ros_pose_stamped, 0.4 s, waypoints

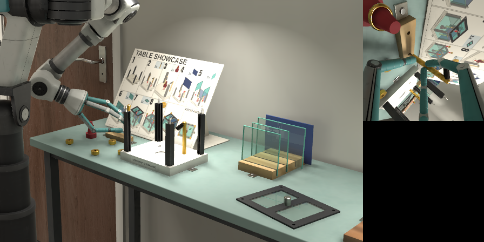R 422 -170 63, 39 -80 -46, 21 -41 89, 18, tips 0 -25 200, 8 6 198, -9 6 198. Base. Camera -1341 -937 637, 91 29 -28, 31 -95 1
pose: {position: {x: 0.4221, y: -0.1698, z: 0.0631}, orientation: {x: 0.833, y: 0.193, z: 0.114, w: 0.506}}
gripper: {position: 0.0175}
thumb: {thumb_x: 0.0000, thumb_y: -0.0246, thumb_z: 0.1995}
index: {index_x: 0.0084, index_y: 0.0063, index_z: 0.1977}
middle: {middle_x: -0.0086, middle_y: 0.0059, middle_z: 0.1978}
base: {forward: 0.0000, left: 0.0000, turn_left: 0.000}

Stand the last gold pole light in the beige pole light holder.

pose: {position: {x: 0.4218, y: -0.1699, z: 0.0628}, orientation: {x: 0.834, y: 0.189, z: 0.114, w: 0.506}}
gripper: {position: 0.0188}
index: {index_x: 0.0094, index_y: 0.0069, index_z: 0.1978}
middle: {middle_x: -0.0097, middle_y: 0.0064, middle_z: 0.1978}
base: {forward: 0.0000, left: 0.0002, turn_left: 0.000}
